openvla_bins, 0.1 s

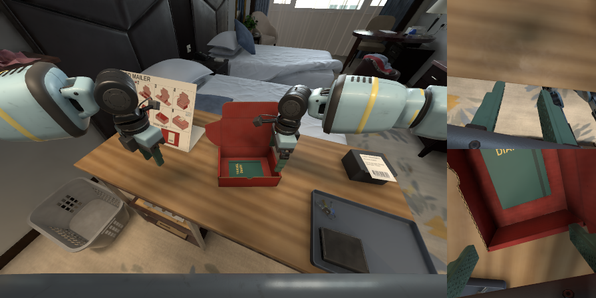R 186 22 538, 0 69 73, 6 -73 68, 110. L -210 28 449, 1 68 73, 88 35 -33, 40. Base. Head 0 47. Camera 528, 0 -68 -73

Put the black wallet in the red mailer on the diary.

147 130 126 127 131 131 255 128 128 128 128 128 128 93 128 128 128 128 128
